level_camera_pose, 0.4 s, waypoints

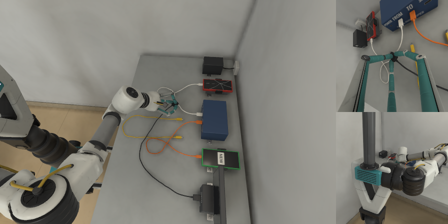R 7 699 492, 58 70 41, -56 72 -41, 10, tips 0 -4 198, 14 6 199, -15 6 199. Base. Camera 781, -3 84 53, 100 3 0
R502675373558570541444572459010t500500500i500500500m500500500 B500500500

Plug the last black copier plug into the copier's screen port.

R512675346573568508432573492000t500502499i484497495m516497494
